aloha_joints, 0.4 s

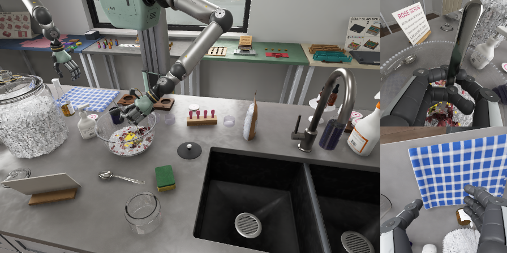R joints 100 51 -119 127 -69 -8 60, 398 -241 1058, 0 0 -100, -22 98 0, 78, tips 0 -50 145, 23 46 147, 0 46 147, -23 47 147. L joints 35 76 -72 102 0 5 156, 584 324 1042, 71 -50 -50, -58 -82 0, 0, tips 0 25 140, 23 23 117, 0 25 86, -23 21 118. Torso joints 930. Base. Camera 1113 936 1597, -69 -38 -62, -47 88 -3
[0.618, 1.325, -1.264, 1.780, -0.003, 0.083, 2.717, 0.00, 0.000, 0.025, 0.140, 0.023, 0.023, 0.117, 0.000, 0.025, 0.086, -0.023, 0.021, 0.118, 1.744, 0.899, -2.074, 2.214, -1.207, -0.133, 1.040, 0.62, 0.000, -0.050, 0.145, 0.023, 0.046, 0.147, 0.000, 0.046, 0.147, -0.023, 0.047, 0.147, 0.930, 0.000, 0.000, 0.000]

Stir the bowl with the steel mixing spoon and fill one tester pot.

[0.569, 1.232, -1.334, 1.955, 0.251, -0.284, 2.687, 0.00, 0.000, 0.026, 0.141, 0.023, 0.027, 0.110, 0.000, 0.020, 0.099, -0.023, 0.028, 0.107, 1.743, 0.897, -2.074, 2.211, -1.206, -0.132, 1.038, 0.62, 0.000, -0.049, 0.145, 0.023, 0.046, 0.147, 0.000, 0.047, 0.147, -0.023, 0.046, 0.147, 0.930, 0.000, 0.000, 0.000]
